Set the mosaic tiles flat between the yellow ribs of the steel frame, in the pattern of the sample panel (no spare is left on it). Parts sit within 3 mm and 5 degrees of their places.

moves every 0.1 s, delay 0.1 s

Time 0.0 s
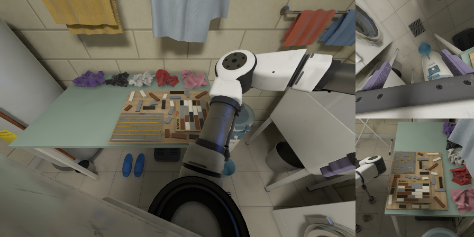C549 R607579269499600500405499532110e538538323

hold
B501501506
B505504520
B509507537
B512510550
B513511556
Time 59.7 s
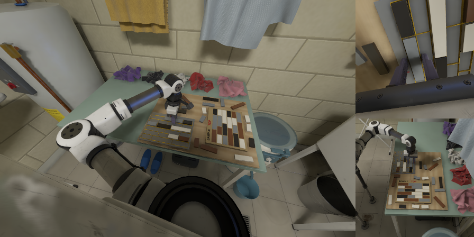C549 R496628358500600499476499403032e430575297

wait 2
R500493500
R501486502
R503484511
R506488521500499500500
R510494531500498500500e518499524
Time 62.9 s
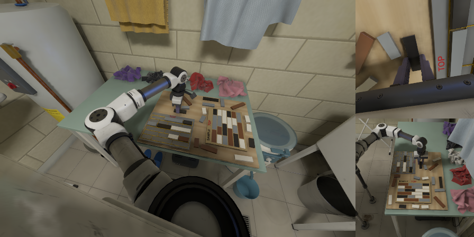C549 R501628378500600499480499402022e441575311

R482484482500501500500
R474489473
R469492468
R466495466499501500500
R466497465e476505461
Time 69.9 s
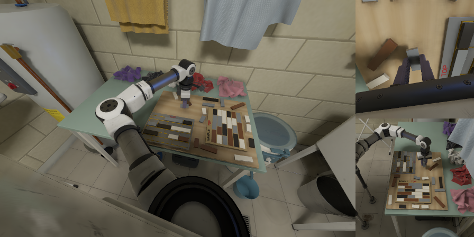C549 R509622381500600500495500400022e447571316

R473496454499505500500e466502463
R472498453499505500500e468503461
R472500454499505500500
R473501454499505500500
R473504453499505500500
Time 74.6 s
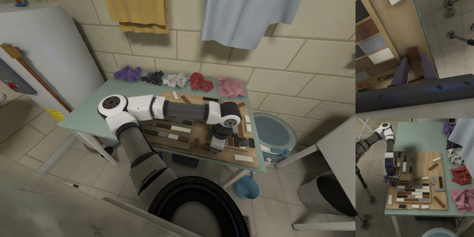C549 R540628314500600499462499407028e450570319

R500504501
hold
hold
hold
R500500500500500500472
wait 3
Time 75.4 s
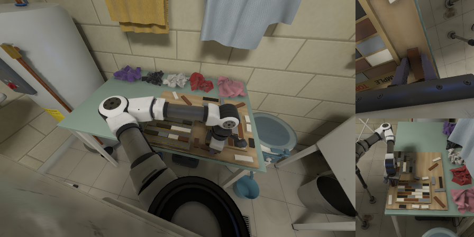C549 R540629314500600499462499407028e450570319

hold
hold
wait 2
R500489499
R498480501
R489481508500499500500
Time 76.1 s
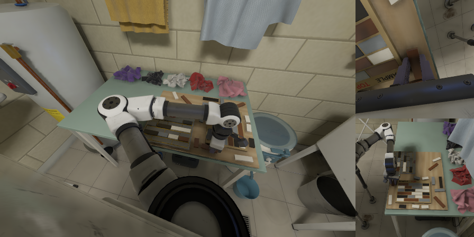C549 R540625314500600499462499407022e450568318

R479487516500498500500e480500483
R469491524500497500500
R462494529
R458495531500498500500
R458496531500497500500
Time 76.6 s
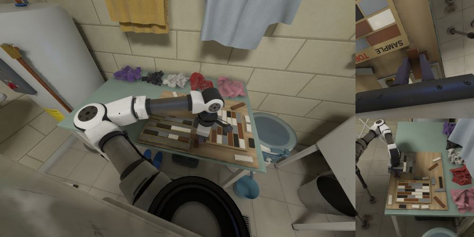C549 R523620327501600499466499406022e436569305

R458498531
R459499531501498501500
R459500531501497501500
R458500531500497501500
R458501531500498500500
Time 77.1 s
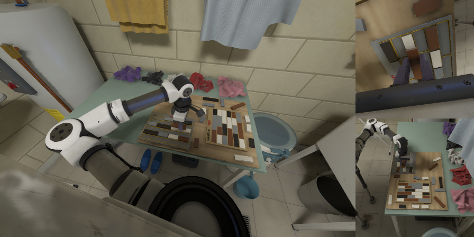C549 R503620342501600499470499404022e428571294

R459502531501498500500
R459503531501497501500e496505493
R460503530500497501500
R466504526500498500500
R474505520501498500500
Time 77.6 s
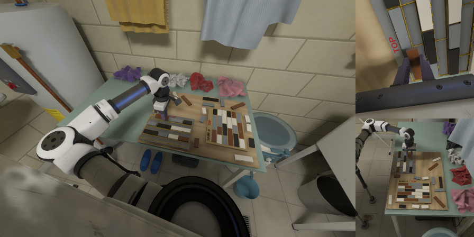C549 R480621359501600498475499403022e425573289

R486504511
R495501503
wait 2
R501500500
hold
R501500500
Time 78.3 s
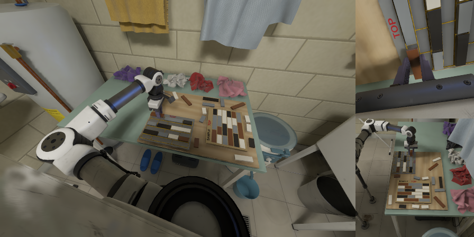C549 R475623363501600499476500403022e425573289

R501500500
R501500500
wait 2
R500505500
R500511500
R500512500
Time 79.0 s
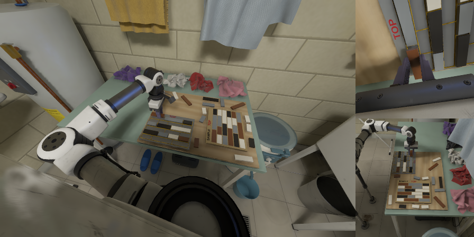C549 R475623363501600499476500403022e425574289

R500509500
R499506500
R500504500499500500510
hold
R500504500500500501500
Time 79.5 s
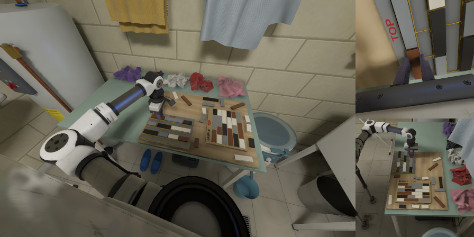C549 R475627363501600499476499403023e425576289

hold
hold
hold
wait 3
R499499500
hold
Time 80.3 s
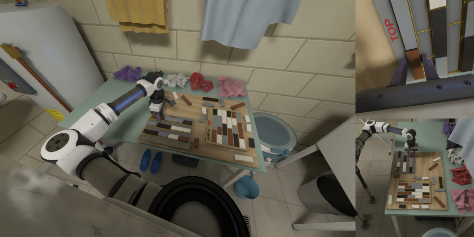C549 R475628363500600499476499403032e425576289

hold
hold
R500493500
R501485501500502500500
R509484509500507500500
R518488518500513500500
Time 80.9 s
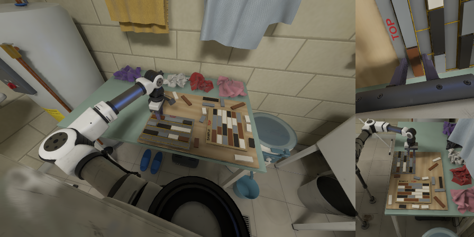C549 R476624364500600499474499404032e426573291

R527491527500517500500
R532493533500518500500
R535496535500519500500
R535498535501519500500
R534499536501519500500
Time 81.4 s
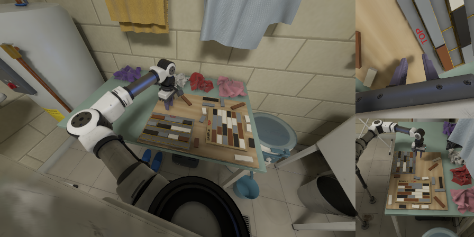C549 R490620378500600498447499415032e437571306

R534501536501519500500
R535503536501519500500
R534505534501518500500
R529508529500517500500
R522510523500515500500
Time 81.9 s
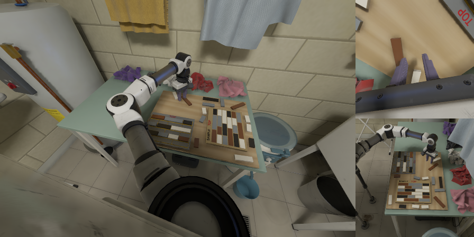C549 R510622398500600498419499442032e461570326

R511507513501509500500
R503502504
hold
hold
R500508500
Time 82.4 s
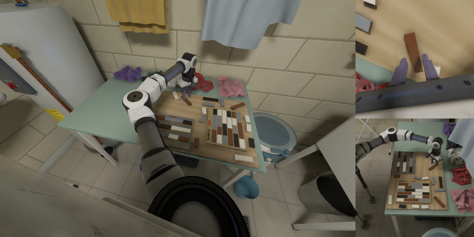C549 R515624403500600499413499451032e466571328

R500516500500501500500
R500516500
R499510500
R499504500
hold
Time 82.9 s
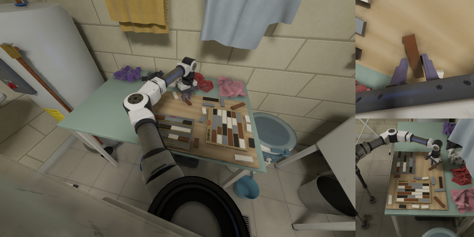C549 R515630403500600498412499452032e465574328

hold
R500500500500500500468
hold
hold
hold
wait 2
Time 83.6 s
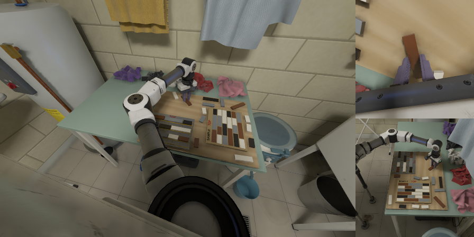C549 R514630403500600498412499452022e465574328

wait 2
R500489500
R499479499500499500500
R492479489500494500500
R484485477500488500500e473496484
R475489466500485500500e462499476
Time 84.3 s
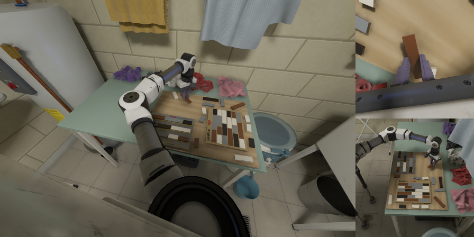C549 R511622398500600499417500444022e459570325

R469492459499485500500e458500471
R467494456499484500500
R467497455499484499500
R467500455499484500500
R467501455499484500500
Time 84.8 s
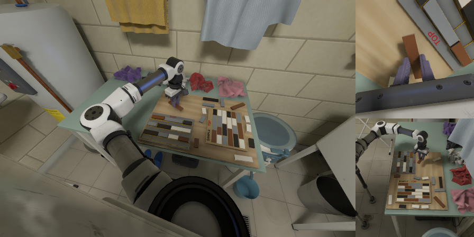C549 R495620377500600500435500424022e441571310

R467501455499484500500
R467502456499483500500
R467503456499483500500
R468505456499484499500e477507450
R473506462499485499500e482508455
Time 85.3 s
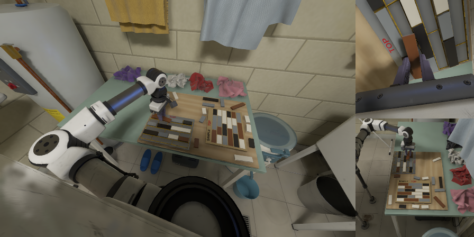C549 R476620351501600500464500407022e421573280

R479506471499487500500e488506465
R488504485500492501500e494505481
R496502495500497500500e498502493
Re500500500
hold
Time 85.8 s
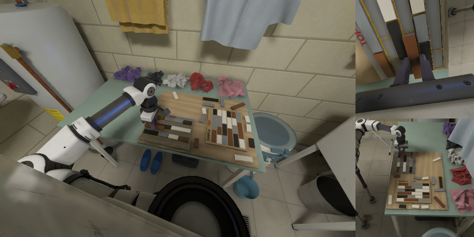C549 R470623343501600499476500403022e418575271

hold
hold
hold
R500504500
R500508500
R500510500
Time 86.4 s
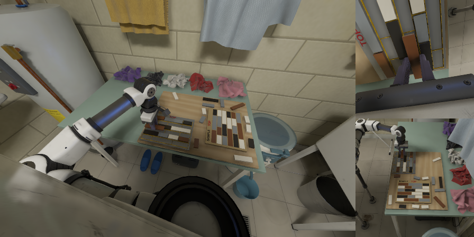C549 R470624343501600499476500403022e418576271

R500509500
R500506500
R500503500500500500510
hold
R500501500
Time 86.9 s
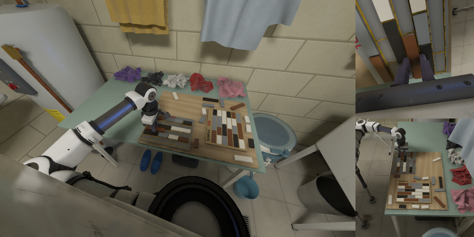C549 R470628343501600499476500403022e418578270

hold
hold
hold
hold
hold
R500492500
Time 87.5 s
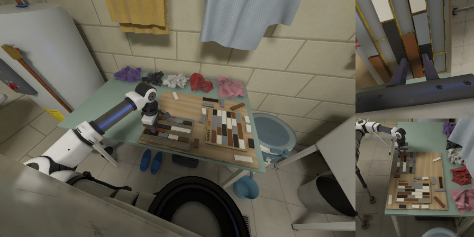C549 R470628343501600499476500403032e418578270

R501485502500501500500
R505486512500507500500
R509492524500513500500
R512495536500516500500
R515496543500517500500
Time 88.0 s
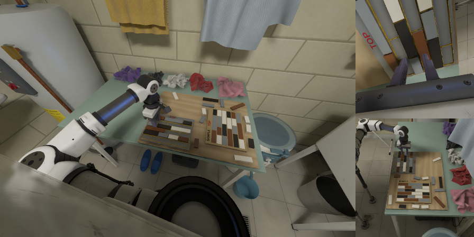C549 R473622353501600499461500408032e421574280

R516497546500517500500
R516497546501518501500
R517498546501518501500
R517499547501518500500
R516500547500518500500
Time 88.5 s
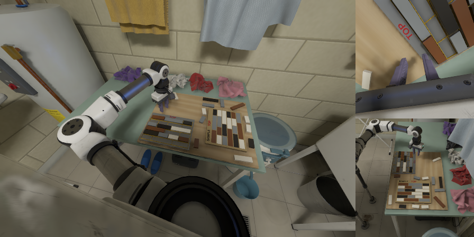C549 R483621378501600499432499426032e434572303

R516500547500518500500
R517501547501518500500e535501534
R516502547501517500500e539502534
R516503547501517501500
R516504545501518501500
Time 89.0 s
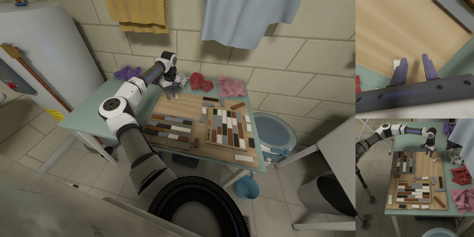C549 R490621401501600498414499449032e450571319

R514507539501517500500
R510509530501514500500
R505506517502509501500
hold
R499500501501500500500
